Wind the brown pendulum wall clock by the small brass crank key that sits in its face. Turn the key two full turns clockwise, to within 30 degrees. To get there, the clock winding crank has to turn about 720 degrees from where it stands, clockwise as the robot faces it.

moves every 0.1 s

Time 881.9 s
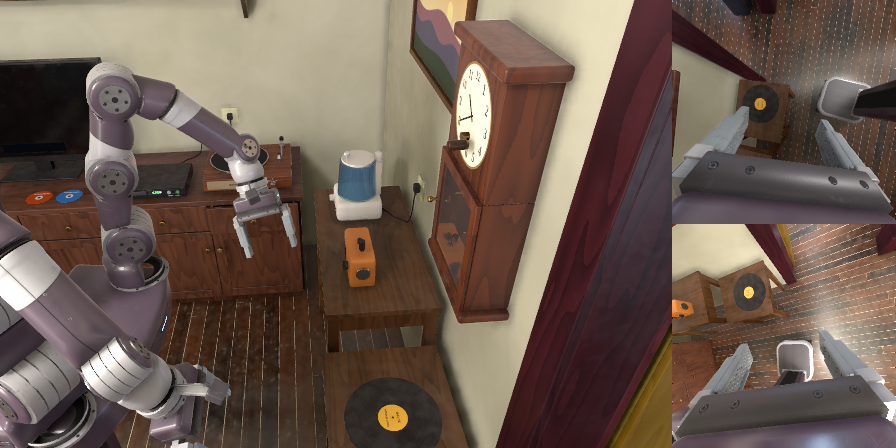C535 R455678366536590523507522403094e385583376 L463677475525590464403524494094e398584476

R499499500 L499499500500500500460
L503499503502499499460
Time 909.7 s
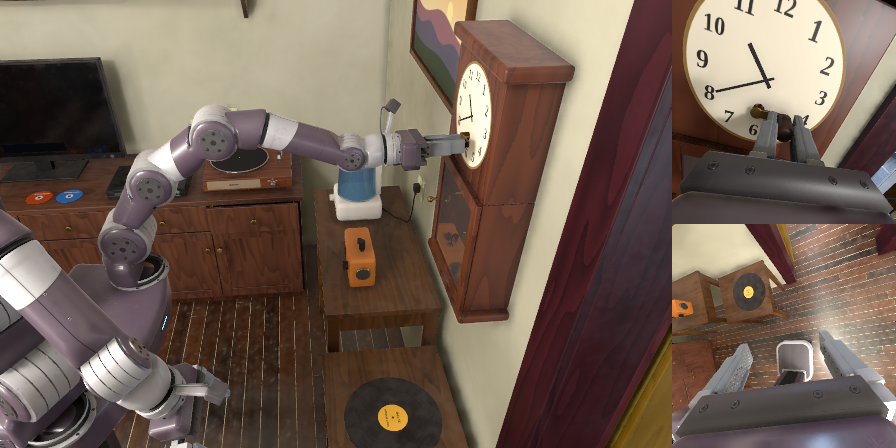C535 R455678366536590523507522403094e385583376 L566618490600497508508486401022e441606478

hold
hold
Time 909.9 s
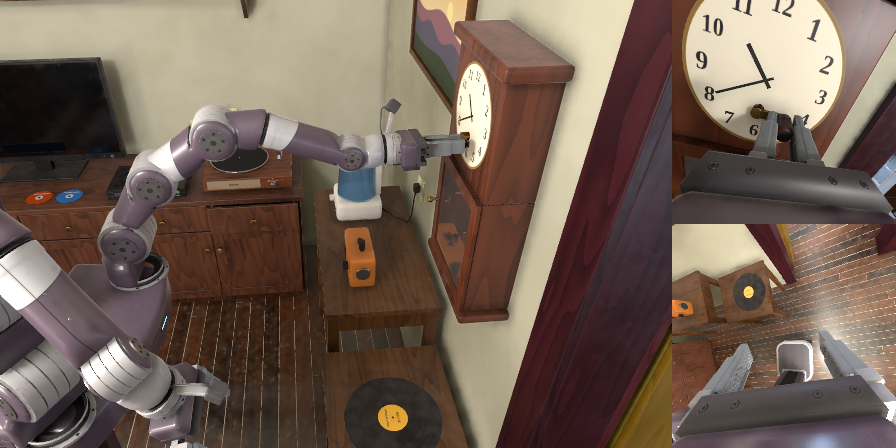C535 R454678366536590523507522403094e385583376 L566618490600497508508487401022e441606478

L499504498500499504538
L497499499497499504500
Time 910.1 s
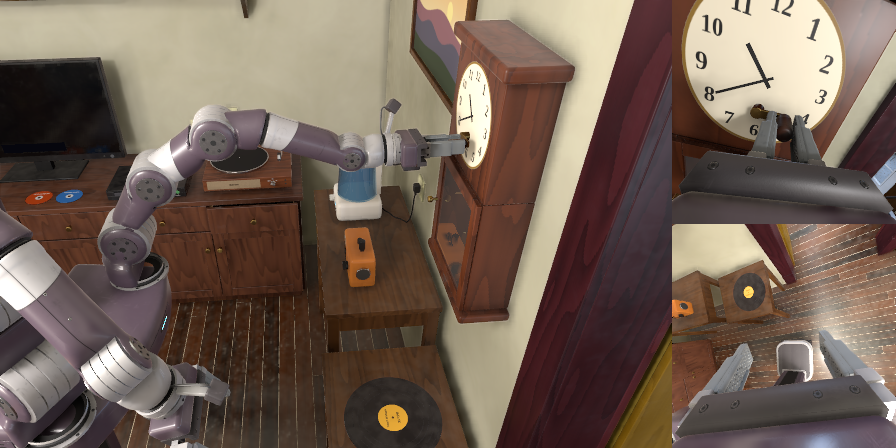C535 R455678366536590523507522403094e385583376 L566619490600498508508487401037e441606478

L490494499496499503500
L480497499497499501500
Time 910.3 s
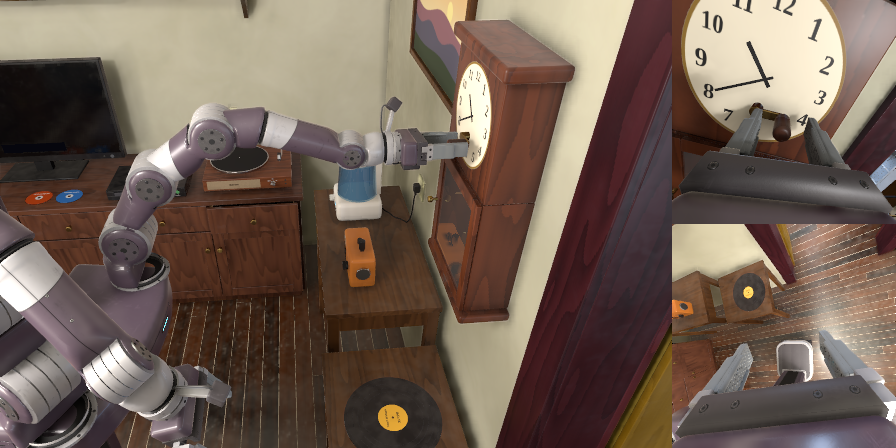C535 R455678366536590523507522403094e385583376 L565618489600500509509484402060e439604478

L465499498497499500500
L454498497495500500500
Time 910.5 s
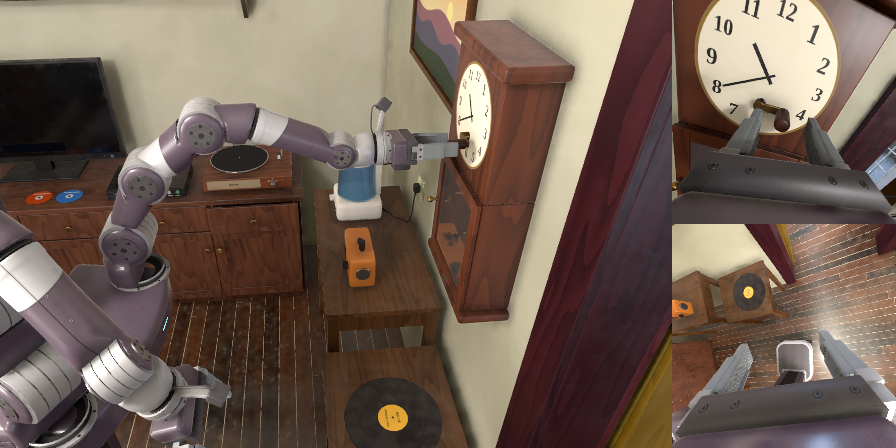C535 R455678366536590523507522403094e385583376 L558618489600500510509482402060e434600477

L450498495494500500500
L452499495494500500500
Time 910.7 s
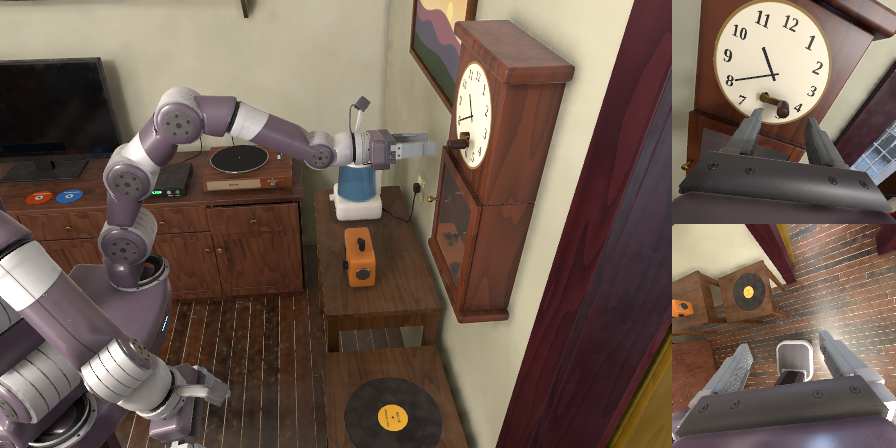C535 R455678366536590523507522403094e385583376 L547618488600500510509477403060e425595476

L464500496496500500500
L477501497497500501500
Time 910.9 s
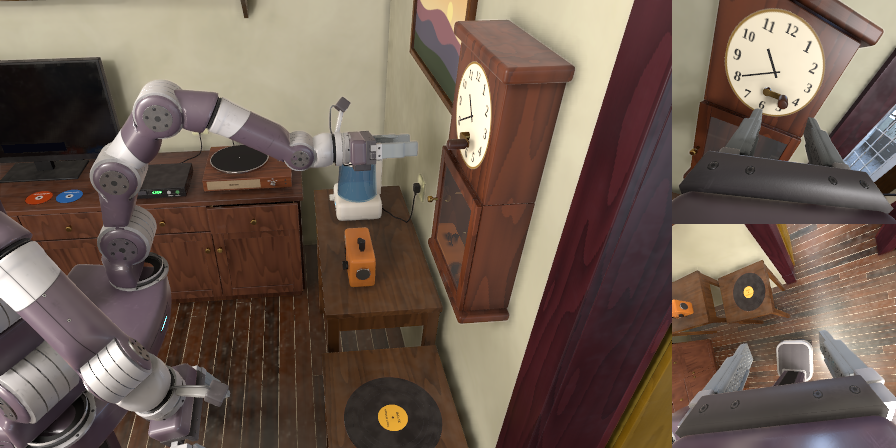C535 R455678366536590523507522403094e385583376 L540618487600500510509474404060e418592475

L489501499
hold
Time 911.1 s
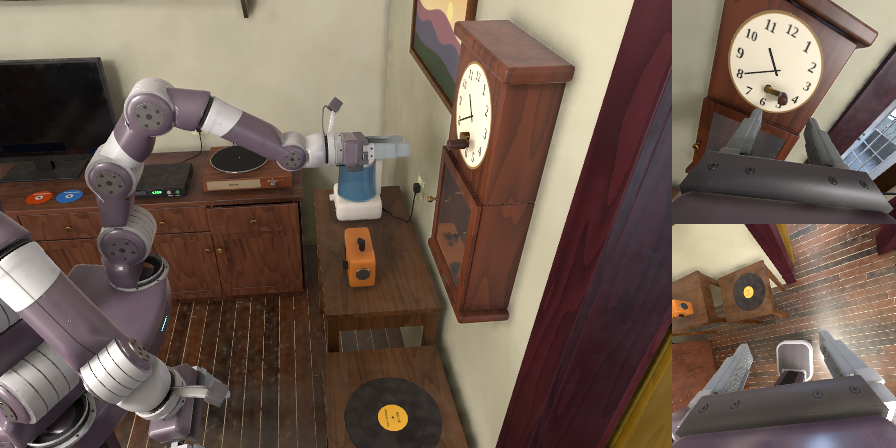C535 R455678366536590523507522403094e385583376 L536618487600501510509473404060e415591475

L499500501500500500500
hold
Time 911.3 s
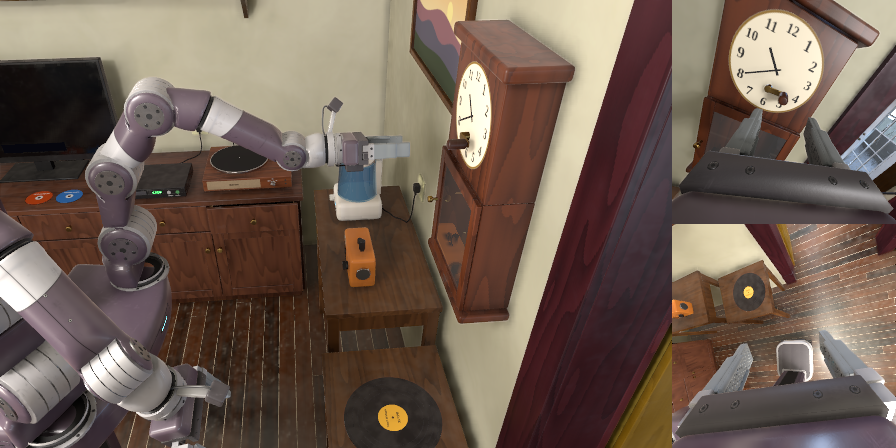C535 R455678366536590523507522403094e385583376 L536618487600501510509473404060e415591475

hold
hold
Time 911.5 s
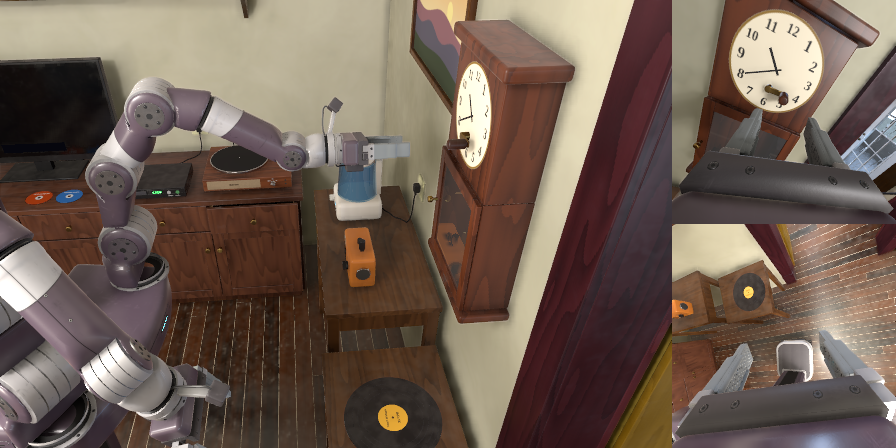C535 R455678366536590523507522403094e385583376 L536618487600501510509473404060e415591475

hold
hold
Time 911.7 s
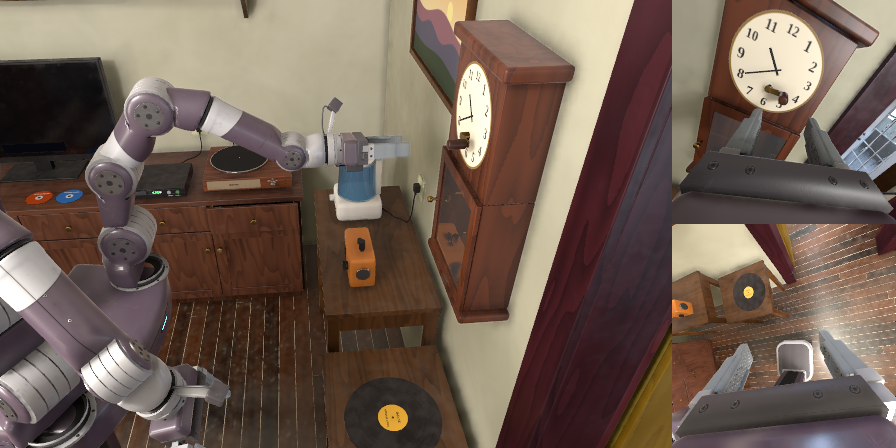C535 R455678366536590523507522403094e385583376 L536618487600501510509473404060e415591475

hold
hold
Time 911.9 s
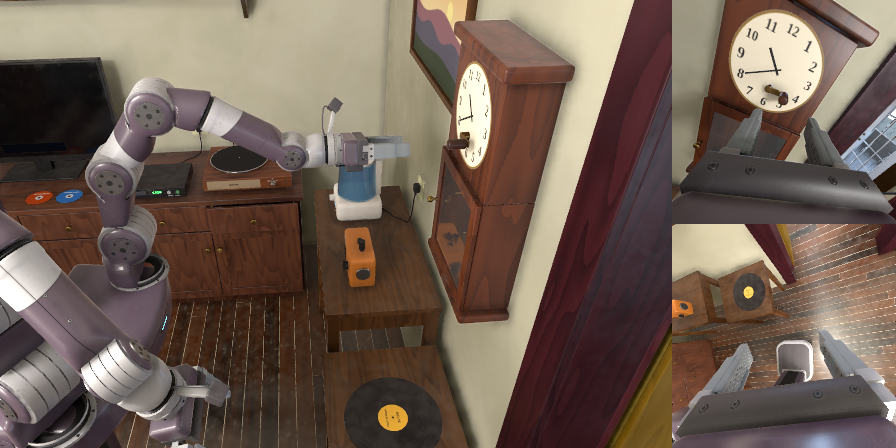C535 R455678366536590523507522403094e385583376 L536618487600501510509473404060e415591475

hold
hold
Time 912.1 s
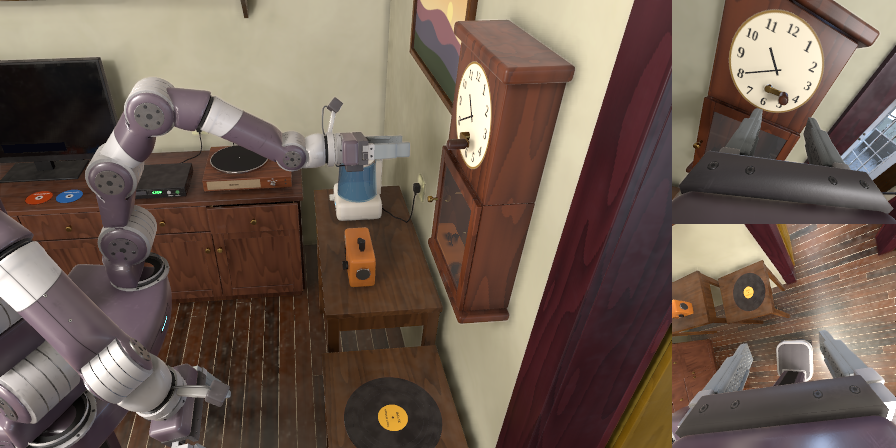C535 R455678366536590523507522403094e385583376 L536618487600501510509473404060e415591475

done
